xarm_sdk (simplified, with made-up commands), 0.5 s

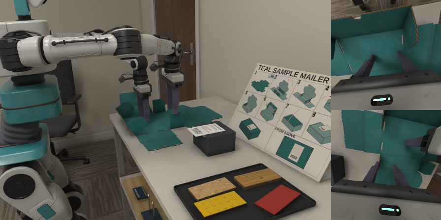R 572 -106 85, 1 9 -100, 2 100 9, 50. L 481 30 15, 1 0 -100, 2 100 0, 84. Base. Camera 146 -1130 462, 34 88 -33, 93 -37 -5
right.set_servo_cartesian([572.0, -105.8, 85.0, 174.9, 0.3, 178.8])
right.set_gripper_position(334)
left.set_servo_cartesian([481.3, 30.2, 14.8, -180.0, 0.7, 178.9])
left.set_gripper_position(559)
base.move(0.0, 0.0, 0.0)

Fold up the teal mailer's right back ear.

right.set_servo_cartesian([573.3, -62.4, 43.4, 170.3, -0.2, 178.8])
left.set_servo_cartesian([481.1, 30.3, 0.9, -179.9, 0.4, 178.8])
base.move(0.1, 0.0, 0.0)
